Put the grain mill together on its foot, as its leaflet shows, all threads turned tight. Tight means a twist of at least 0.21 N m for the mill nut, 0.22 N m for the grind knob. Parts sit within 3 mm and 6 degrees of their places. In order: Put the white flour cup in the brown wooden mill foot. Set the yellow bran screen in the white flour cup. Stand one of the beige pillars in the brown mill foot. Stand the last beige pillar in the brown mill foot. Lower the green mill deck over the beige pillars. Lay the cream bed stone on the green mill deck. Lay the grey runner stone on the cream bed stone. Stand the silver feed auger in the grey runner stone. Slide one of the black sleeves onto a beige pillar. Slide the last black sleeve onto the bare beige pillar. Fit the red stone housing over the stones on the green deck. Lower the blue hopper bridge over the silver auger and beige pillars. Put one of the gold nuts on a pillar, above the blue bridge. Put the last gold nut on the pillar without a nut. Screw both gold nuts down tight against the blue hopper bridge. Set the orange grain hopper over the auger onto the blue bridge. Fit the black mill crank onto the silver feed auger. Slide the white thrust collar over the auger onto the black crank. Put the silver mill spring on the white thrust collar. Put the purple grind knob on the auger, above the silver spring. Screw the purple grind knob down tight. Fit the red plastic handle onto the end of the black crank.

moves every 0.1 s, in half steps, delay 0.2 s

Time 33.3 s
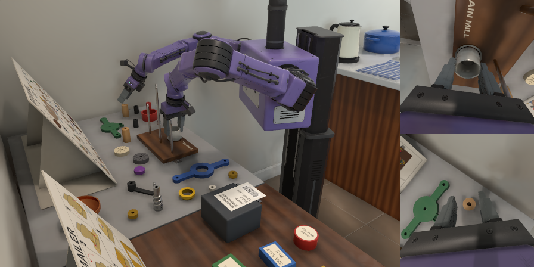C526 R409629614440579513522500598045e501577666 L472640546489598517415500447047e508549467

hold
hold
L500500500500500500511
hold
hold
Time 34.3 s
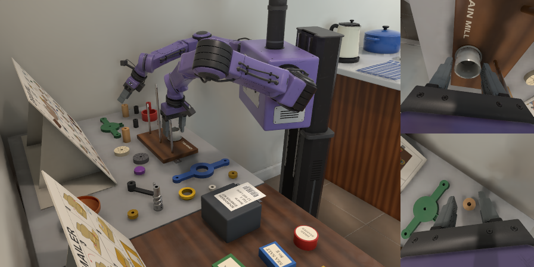C526 R409629614440579513522500598045e501577666 L472640546489598517415500447058e508550467

L542424462489504494503e537458471
L569432438480506489500e547456462
L586444417476508484500e553458455
L593458399470510480500e557460456
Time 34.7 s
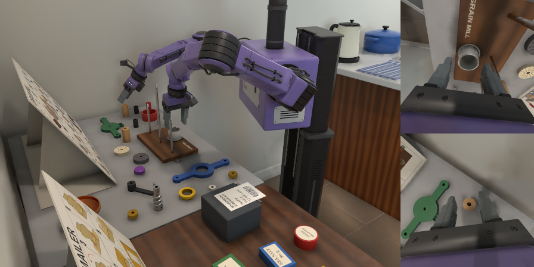C526 R409629614440579513522500598045e501577666 L476629543491599514415499447061e512544465

L588468386467512479500e558466453
L574478374465512480500e557476451
L557486364465510480503e557484449
L543496357466510482500e553492451
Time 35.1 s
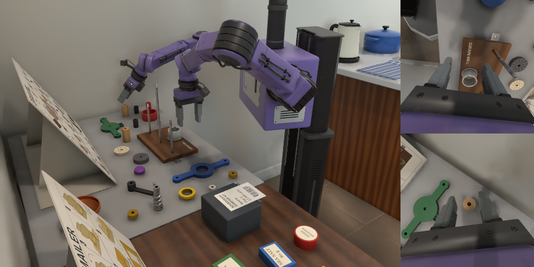C526 R409629614440579513521500598045e501577666 L490622526500600499412500452061e522538457

L530502352464510483500e548500455
L518510351464512483500e539506459
L506518352464510483500e529510466
L494528355464510483500e515516474
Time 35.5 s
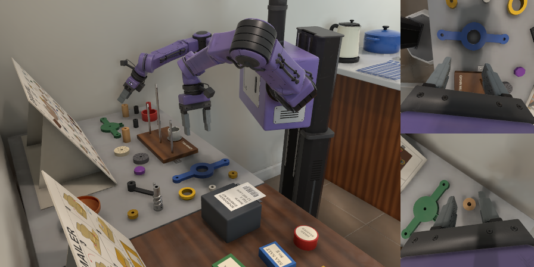C526 R409629614440579513521500598045e501577666 L497621503509598480409500458064e531536448

L483538359463510485500e502520480
L474544363463512485500e490524487
L469548367464512487500e483528490
L467546377467510488500e479528492
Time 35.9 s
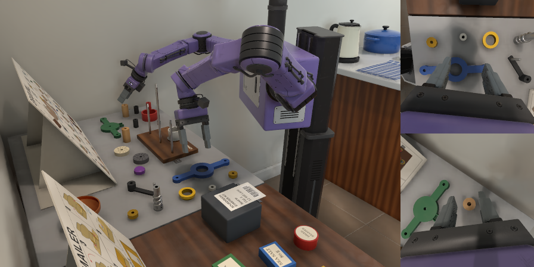C526 R409629614440579513521500598045e501577666 L496626480516591461407500463064e535539442

L470544391470508491500e480530493
L477544421478506494500
L488544451
L495532478493504499500
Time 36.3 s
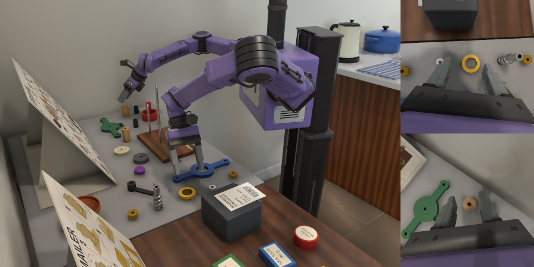C526 R409629614440579513521500598045e501577666 L491633460519582445405501468064e532543440

hold
L499506498
hold
hold
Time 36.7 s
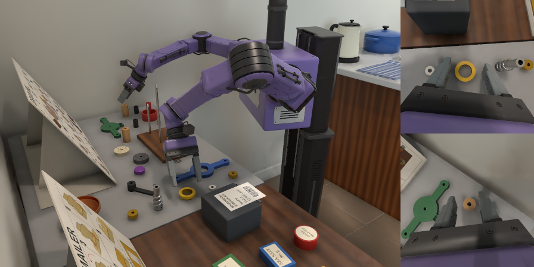C526 R409629614440579513522500598045e501577666 L490638456519579442405500470064e529547440

hold
L501518497
L502536495
L502548495
L502544495
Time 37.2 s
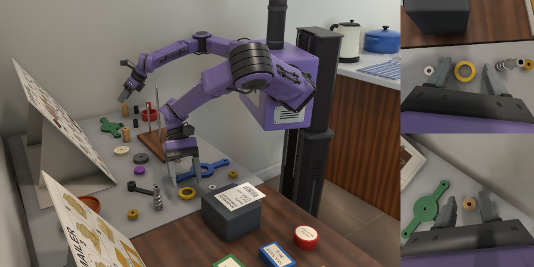C526 R409629614440579513522500598045e501577666 L489639456518579441405500470064e529547440

L502528499
hold
hold
L500500500500500500460
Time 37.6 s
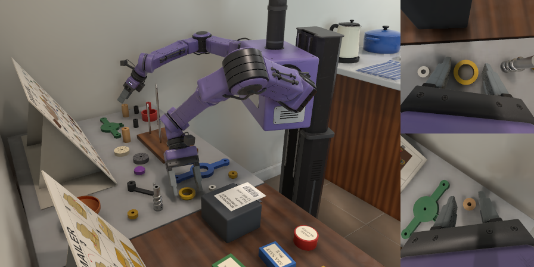C526 R409629614440579513521500598045e501577666 L490646455519579441405500470064e526550440

L500500500500500500460
L500500500500498500460
L500500500500500500490
L500500500500500500490e500506496
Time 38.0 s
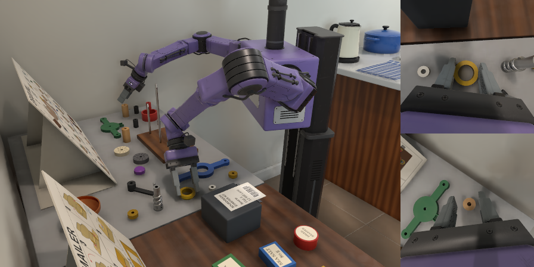C526 R409629614440579513522500598045e501577666 L490646455519579441405500470046e526551441

L500500500500500500490
hold
hold
hold
hold
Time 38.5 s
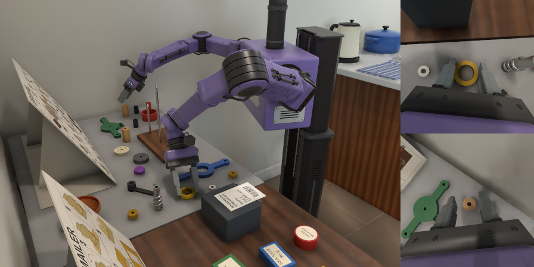C526 R409629614440579513522500598045e501577666 L490646455519579441405500470046e526551440

L500476500
L502452506500504500500
L509432531500518500500
L521430563500534500500e519456514
L528432590498548501500e509454526
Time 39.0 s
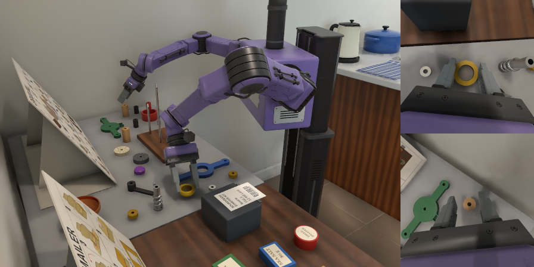C526 R409629614440579513522500598045e501577666 L490642456518579441404500471046e527549440

L531436607498554501500e504454533
L531440613500558500500e497454543
L531444617499560498500e491456550
L524450622499560498500e482460558
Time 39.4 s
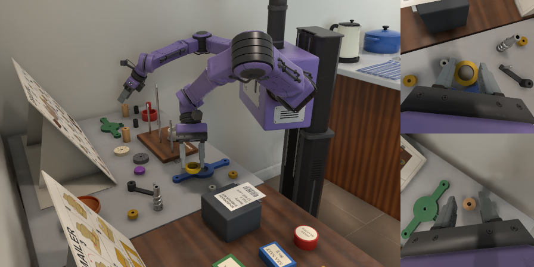C526 R409629614440579513522500598045e501577666 L494630470501579438400499497046e530542443

L518458627499562498500
L507470632502562499500
L500480637502562499500e457486577
L490490639502562499500e450498580
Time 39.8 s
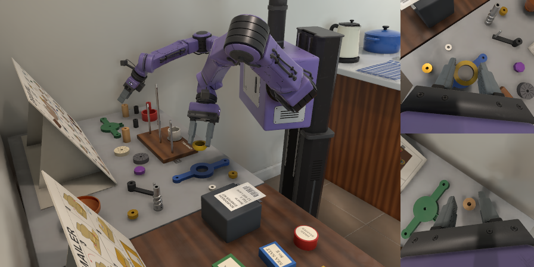C526 R409629614440579513522500598045e501577666 L498622490481578441405500531046e528535453

L482496641502562499500e446512582
L469504640502562499500e444526577
L457512638502562499500e440542567
L441522630502564499500e437562551
